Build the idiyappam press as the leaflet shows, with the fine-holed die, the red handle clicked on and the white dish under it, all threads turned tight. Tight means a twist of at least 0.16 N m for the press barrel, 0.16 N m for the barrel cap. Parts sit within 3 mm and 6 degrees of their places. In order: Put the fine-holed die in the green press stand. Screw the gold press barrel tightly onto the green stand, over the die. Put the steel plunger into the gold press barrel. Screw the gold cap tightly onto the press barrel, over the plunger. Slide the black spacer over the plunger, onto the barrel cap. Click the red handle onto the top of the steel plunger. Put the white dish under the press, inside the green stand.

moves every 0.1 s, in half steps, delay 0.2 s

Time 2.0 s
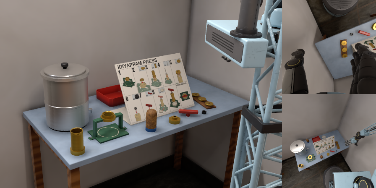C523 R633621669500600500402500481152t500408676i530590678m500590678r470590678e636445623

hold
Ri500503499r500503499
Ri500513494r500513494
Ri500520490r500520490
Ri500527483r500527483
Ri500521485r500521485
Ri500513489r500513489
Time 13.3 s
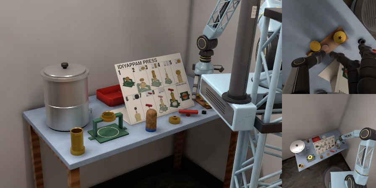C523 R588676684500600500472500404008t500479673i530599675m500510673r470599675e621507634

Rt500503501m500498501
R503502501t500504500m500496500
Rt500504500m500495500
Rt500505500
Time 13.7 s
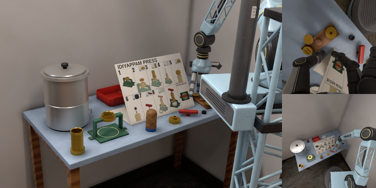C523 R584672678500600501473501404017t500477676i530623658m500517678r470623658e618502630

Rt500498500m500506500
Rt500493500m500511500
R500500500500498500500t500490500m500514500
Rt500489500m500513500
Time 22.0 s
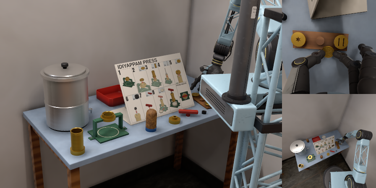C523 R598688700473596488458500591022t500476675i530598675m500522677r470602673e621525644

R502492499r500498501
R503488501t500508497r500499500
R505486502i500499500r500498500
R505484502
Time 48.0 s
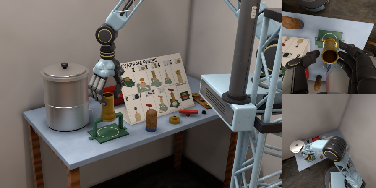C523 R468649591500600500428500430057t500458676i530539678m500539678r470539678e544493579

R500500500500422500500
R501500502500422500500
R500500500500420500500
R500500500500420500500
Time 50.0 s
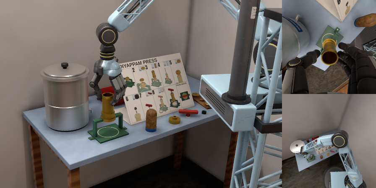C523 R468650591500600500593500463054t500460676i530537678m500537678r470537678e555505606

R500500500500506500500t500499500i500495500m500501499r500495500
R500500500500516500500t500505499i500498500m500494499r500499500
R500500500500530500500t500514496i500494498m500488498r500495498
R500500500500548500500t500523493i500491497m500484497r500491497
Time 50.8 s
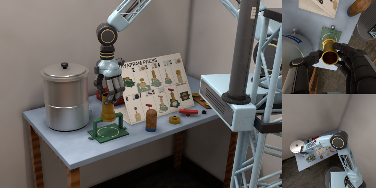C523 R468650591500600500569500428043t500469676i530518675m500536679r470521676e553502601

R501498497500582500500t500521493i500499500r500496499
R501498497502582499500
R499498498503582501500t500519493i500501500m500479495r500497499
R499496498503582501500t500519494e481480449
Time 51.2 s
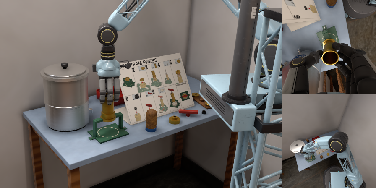C523 R468650591500600499516499401043t500469676i530517675m500536679r470521676e550499594

R499496498501582502500t500518494m500480496r500498500
R497496499502582499500
R497496499502582499500
R496498500503582501500
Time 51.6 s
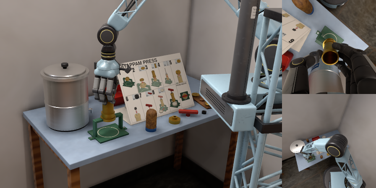C523 R469650591500600499457499410044t500469676i530517675m500536679r470521676e547495585

R496496500503582501500
R496496500502582499500
R494496502502582499500t500517494
R494496502502582499500
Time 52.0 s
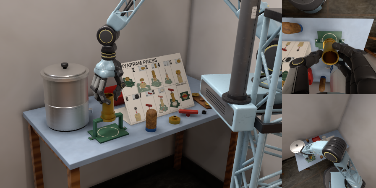C523 R469650591500600500417499444044t500469676i530517675m500536679r470521676e544493577

R495496504502582499500m500481495
R497496503502582499500
R497496503503582501500
R498496505502582499500t500519494e483500453
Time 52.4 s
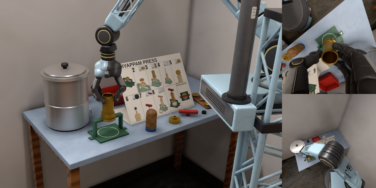C523 R469650590500600500400500502044t500468676i530517675m500535679r470520676e540492569

R498496505500582500500
R498496505500582500500
R499496507502582499500
R499496507502582499500
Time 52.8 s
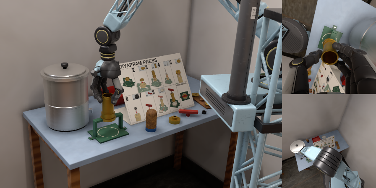C523 R468650590500600500424500565044t500468676i530517675m500535679r470520676e537492560

R500494506500582500500
R500494506500582500500
R500496506500582500500
R500494506500582500500
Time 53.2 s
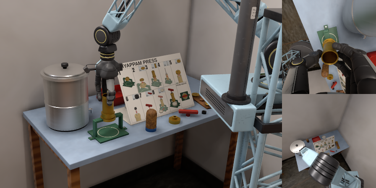C523 R468650590500600500474500597044t500468676i530518675m500535679r470520676e534493552

R502494506500584500500
R502494506500584500500e481512454
R502494506500582500500
R502494506500582500500
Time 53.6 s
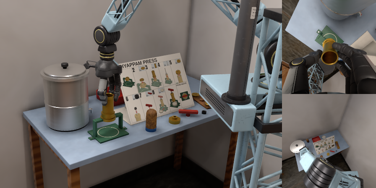C523 R468651590500600500535500594044t500468676i530518675m500535679r470520676e531495544

R502494504500582500500
R503494503500582500500
R503494503500582500500
R503494503500582500500
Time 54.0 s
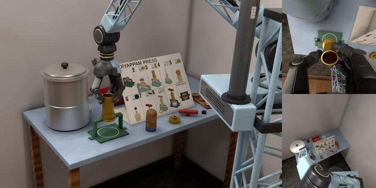C523 R467651590500600500577500563044t500468676i530518675m500535679r470520676e527498535

R503494503500580500500
R503494501500574500500
R503494501500564500500
R503494501500538500500
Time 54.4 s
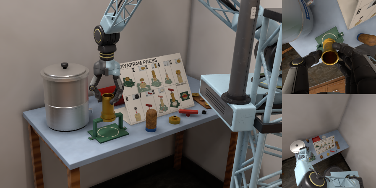C523 R468651591500600500600500508044t500468676i530518675m500535679r470520676e524501528

R502494499500514500500
hold
Rt500517494m500482496r500498499
Rt500513496m500486497
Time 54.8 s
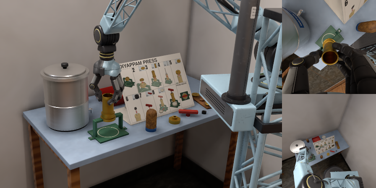C523 R468651591501600500597499477044t500469676i530518675m500536679r470521676e522504524

R502494499499498503500t500504499m500495499r500499500
R502494499499494503500t500499500m500500499r500501500
R502494499500490500500i500501500m500501500
R502494499500484500500i500502500r500501500
R500498500500468500500t500500499i500502500m500501500r500502500
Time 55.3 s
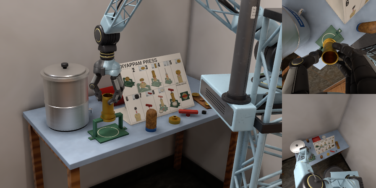C523 R468650591500600500598500480047t500467676i530518675m500537679r470521676e522503524

R502500499500450500500t500498500i500504500m500503500r500503500
R501500497500434500500t500493500i500510502m500505500r500511501e510488524
R502500499500426500500t500489500i500516502m500506499r500516501
R500500500500422500500t500493500i500515502m500504499r500513501
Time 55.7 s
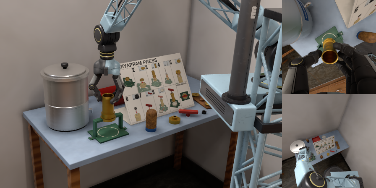C523 R468650591500600500600500508050t500465676i530521675m500539679r470524677e524501527

R502498499500422500500t500497500m500501499
R502498499500424500500i500505501m500498500
R502498499500424500500t500501500m500497500
R502500499500424500500m500497500
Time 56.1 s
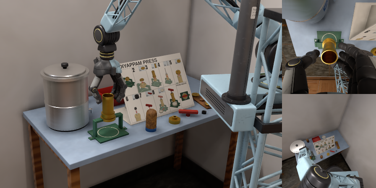C523 R468650590500600500579500562062t500458676i530537678m500543678r470538678e527498534

R502500499500422500500i500501500m500497500
R502500499498422501500
R503500501498424501500
R503500501500424500500e510494530
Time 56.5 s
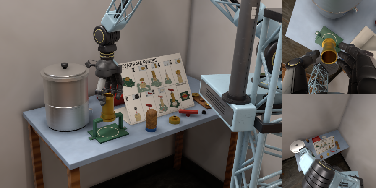C523 R468650590500600501532499595058t500459676i530539678m500540678r470538678e530495542

R502500499500424500500
R502500499500424500500
R503498501499424498500
R503498501499422498500
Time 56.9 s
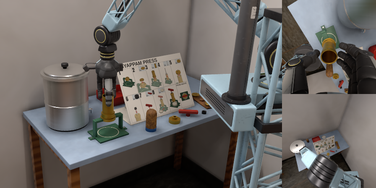C523 R468650590500600500475500597057t500459676i530539678m500539678r470538678e533493549

R500500500500422500500
R501500502500424500500
R501498502500424500500
R501500502498424501500
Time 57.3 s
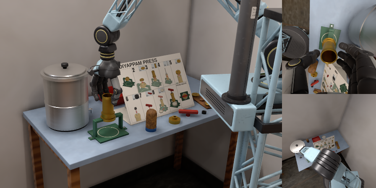C523 R468650590500600501426500567057t500459676i530539678m500539678r470538678e536492557

R503500501498424501500
R503500501500424500500
R500500500500424500500
R500500500499424498500
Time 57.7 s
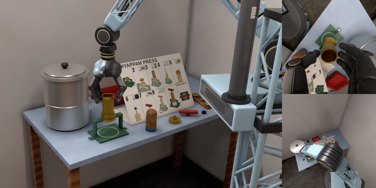C523 R468650591500600500401500516057t500459676i530539678m500539678r470538678e539492565

R501500502499424498500
R500500500500428500500e512504530
R500500500498438501500
R502500499498462501500
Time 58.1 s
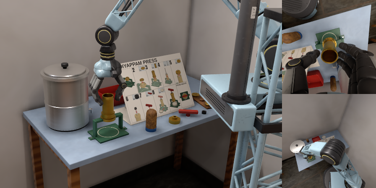C523 R468650591500600501408500460057t500459676i530539678m500539678r470538678e542493573

R501498502500486500500
hold
hold
R501500502500502500500t500502500i500498500m500498500r500499501
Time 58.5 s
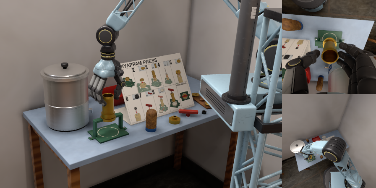C523 R468650591500600500420500440057t500459676i530539678m500539678r470538678e544493577

Rt500505500i500495500m500495500r500495501
R502500499500504500500t500509500i500491500m500491500r500492500
Rt500511500i500489500m500489500r500490500
R500500500500504500500t500505500i500495500m500501500r500494500
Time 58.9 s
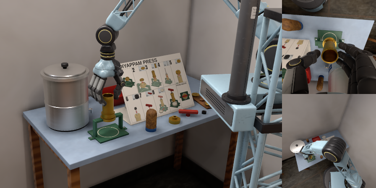C523 R468650591500600500420500441052t500461676i530536678m500537678r470536678e544493577

R501500502500506500500t500499500i500495500r500495500
R503500501500516500500t500506498i500498499m500495498r500498499
R502500499500530500500t500514496i500494498m500488498r500495498
R499500498500548500500t500522493i500491497m500484497r500491497
